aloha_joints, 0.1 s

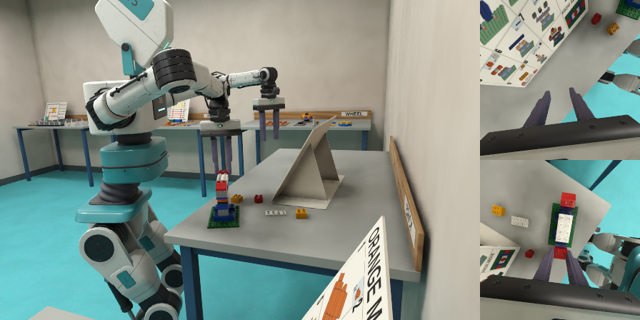R joints 113 39 -107 122 -76 79 -11, 363 -137 138, 0 0 -100, -100 1 0, 30. L joints 104 32 -96 74 -79 94 -24, 550 200 188, 0 0 -100, -91 -41 0, 48. Torso joints 332. Base. Camera 424 -1183 411, 0 97 -22, 100 -1 -5
[1.814, 0.552, -1.679, 1.296, -1.378, 1.648, -0.411, 0.38, 1.969, 0.684, -1.868, 2.124, -1.329, 1.383, -0.189, 0.24, 0.332, 0.000, 0.000, 0.000]

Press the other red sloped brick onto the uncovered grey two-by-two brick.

[1.813, 0.550, -1.680, 1.292, -1.378, 1.648, -0.414, 0.38, 1.964, 0.680, -1.895, 2.124, -1.343, 1.358, -0.192, 0.00, 0.332, 0.000, 0.000, 0.000]
